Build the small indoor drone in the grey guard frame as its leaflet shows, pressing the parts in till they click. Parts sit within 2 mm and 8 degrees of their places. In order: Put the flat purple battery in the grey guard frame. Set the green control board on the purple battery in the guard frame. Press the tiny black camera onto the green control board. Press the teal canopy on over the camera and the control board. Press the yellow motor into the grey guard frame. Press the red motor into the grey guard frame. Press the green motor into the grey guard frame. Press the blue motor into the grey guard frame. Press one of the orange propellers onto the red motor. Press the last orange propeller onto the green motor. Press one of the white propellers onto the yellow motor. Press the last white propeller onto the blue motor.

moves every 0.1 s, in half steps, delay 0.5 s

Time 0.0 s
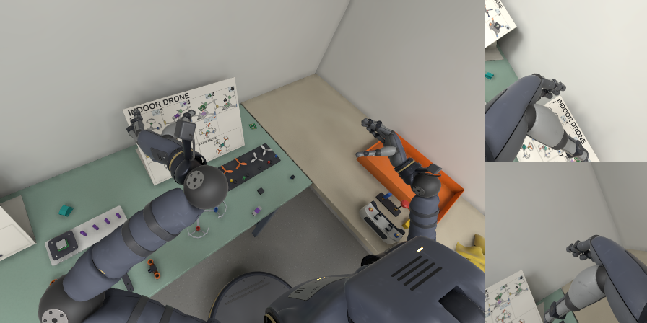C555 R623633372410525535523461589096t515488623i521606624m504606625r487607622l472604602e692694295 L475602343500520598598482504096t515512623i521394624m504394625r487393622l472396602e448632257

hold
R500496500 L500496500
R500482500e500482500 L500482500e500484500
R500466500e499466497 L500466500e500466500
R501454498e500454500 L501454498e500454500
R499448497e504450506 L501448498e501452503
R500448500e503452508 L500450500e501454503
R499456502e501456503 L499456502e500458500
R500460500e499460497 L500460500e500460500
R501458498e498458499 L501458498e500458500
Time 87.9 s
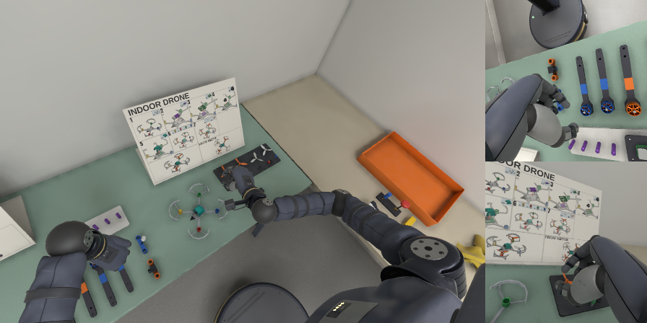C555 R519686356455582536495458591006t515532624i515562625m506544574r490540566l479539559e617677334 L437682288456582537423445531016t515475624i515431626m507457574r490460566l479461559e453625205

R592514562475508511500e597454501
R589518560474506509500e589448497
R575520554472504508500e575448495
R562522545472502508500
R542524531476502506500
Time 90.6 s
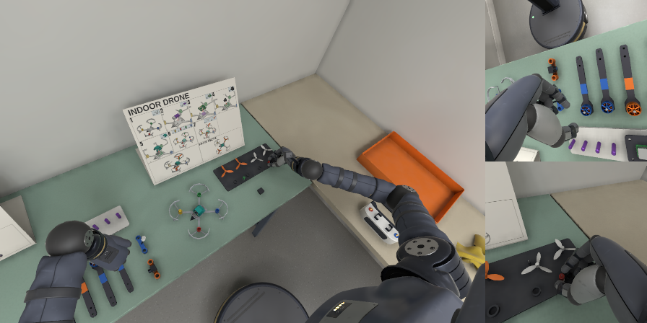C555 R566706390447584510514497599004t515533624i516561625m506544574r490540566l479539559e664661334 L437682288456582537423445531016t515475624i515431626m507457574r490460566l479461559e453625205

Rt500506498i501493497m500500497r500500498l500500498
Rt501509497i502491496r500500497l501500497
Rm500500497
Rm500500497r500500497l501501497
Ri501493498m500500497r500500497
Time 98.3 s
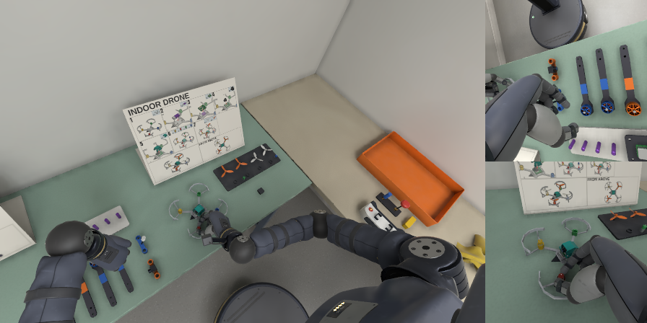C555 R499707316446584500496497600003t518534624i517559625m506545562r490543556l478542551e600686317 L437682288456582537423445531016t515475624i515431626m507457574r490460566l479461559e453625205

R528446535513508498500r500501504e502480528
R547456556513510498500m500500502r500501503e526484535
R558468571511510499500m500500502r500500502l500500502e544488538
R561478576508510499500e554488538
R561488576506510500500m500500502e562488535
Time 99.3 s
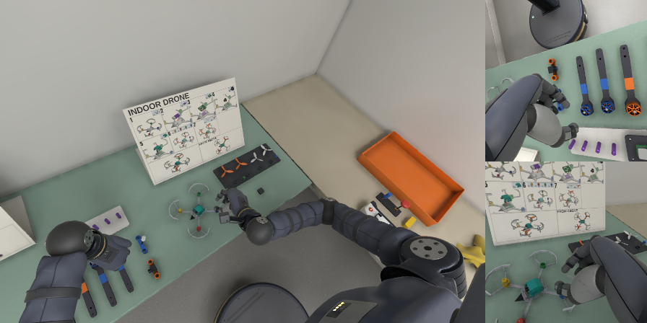C555 R513689334448584516506485599007t515531625i515562625m507545572r490540565l478539559e606681327 L437682288456582537423445531016t515475624i515431626m507457574r490460566l479461559e453625205

R551516564490504502500e568482510
R541520551490502502500e556486505
R528522535492502504500e540490500
R516522521493500502500
R507512511496500502500
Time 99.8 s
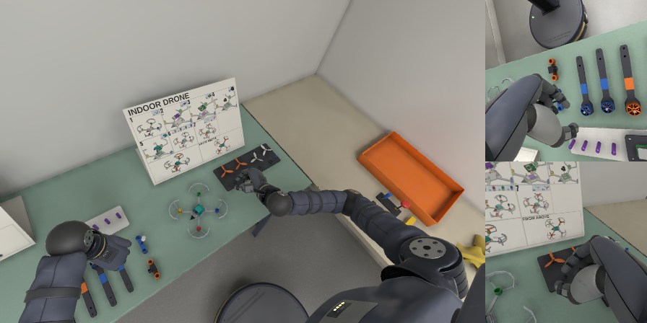C555 R532690356448584516512489599007t515531625i515562625m507544574r490540566l479539559e630675335 L437682288456582537423445531016t515475624i515431626m507457574r490460566l479461559e453625205

R503506503
hold
hold
R499510510
R500520518498500499500
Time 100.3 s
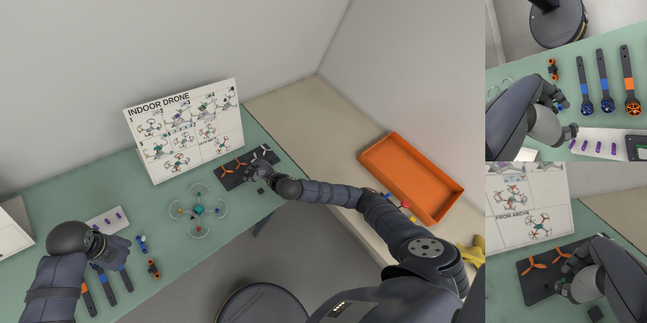C555 R538695365446584510513497599007t515531625i515562625m507544574r490540566l479539559e640673335 L437682288456582537423445531016t515475624i515431626m507457574r490460566l479461559e453625205

R500532516
R499540510
R499538504
R500528500
R500514500
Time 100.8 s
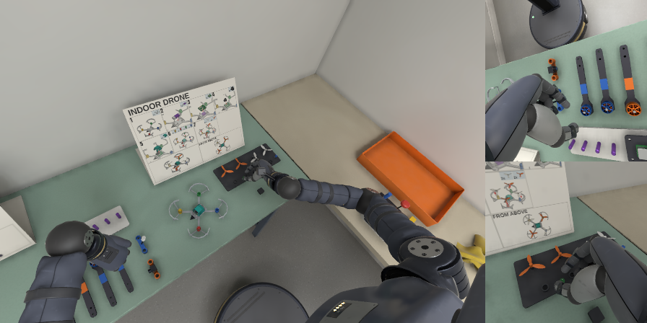C555 R538697366446584510514497599007t515531625i515562625m507544574r490540566l479539559e640673335 L437682288456582537423445531016t515475624i515431626m507457574r490460566l479461559e453625205

R500504500
hold
hold
Rt499505500i500497501
Rt500506500i501496501
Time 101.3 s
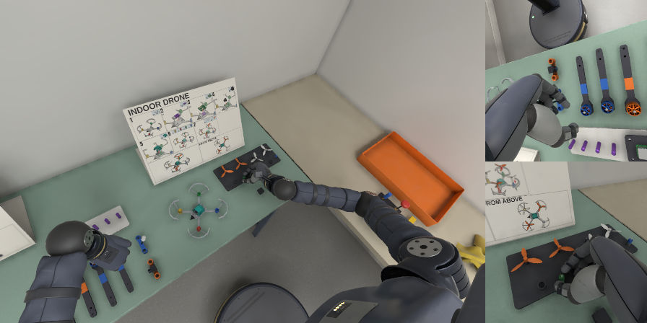C555 R538705368447584509514497599007t515531625i515562625m507544574r490540566l479539559e641675333 L437682288456582537423445531016t515475624i515431626m507457574r490460566l479461559e453625205

Ri501495500
Rt500505500i501493500
Rt500501499i500496499
Rt501506498i501493498m500500499r500500499l500500499
Rt501510496i502490495m500500497r500500497l500500497
Rt501512496i502490496
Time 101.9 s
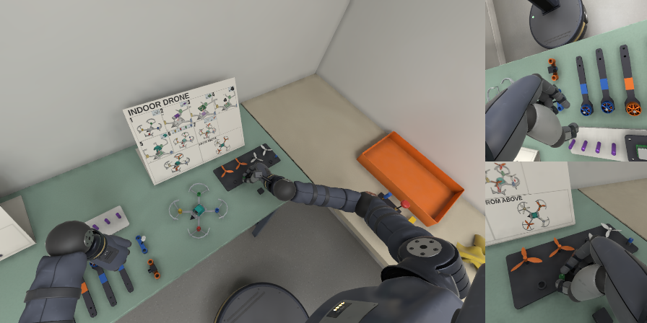C555 R538705368447584509514497599001t515535625i516560626m507544574r490540566l479539559e641675333 L437682288456582537423445531016t515475624i515431626m507457574r490460566l479461559e453625205

Rm500500497r500500497
Rm500500497r500500497l501501498
Ri501489497m500500497l501501498
Rm500500497r500500497l501501498
Rm500500497r500500497l500500498
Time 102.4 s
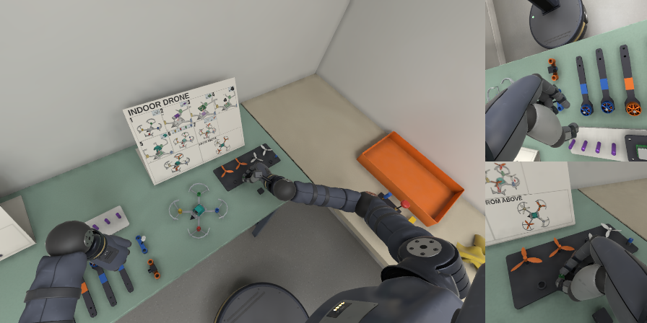C555 R538705368447584510514497599000t515536624i516557626m507544572r490540564l479539558e641675333 L437682288456582537423445531016t515475624i515431626m507457574r490460566l479461559e453625205

R500498500
R500484500i502489496m500500497r499501497l500500498
R498468499503500500500
R492452494514504496500e481494513
R482442487526508494500t502510497m500501498r500501499l500501499e460500510
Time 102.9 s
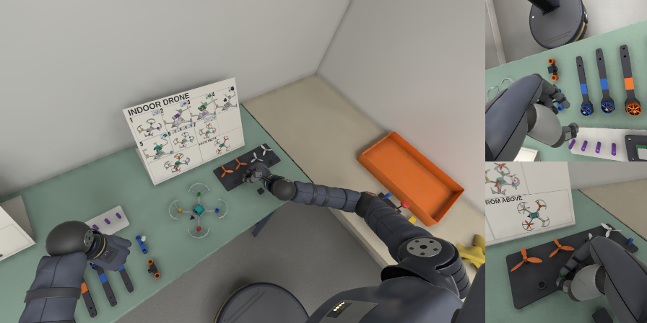C555 R538705368447584509514497599000t515537624i516557626m507544568r491540560l479540555e641675333 L437682288456582537423445531016t515475624i515431626m507457574r490460566l479461559e453625205

R457442477529510493500e430508506
R435448468526508494500
R420460461522506495500r500502499l500501499
R413474457515504497500
R410490458504502498500e398502481
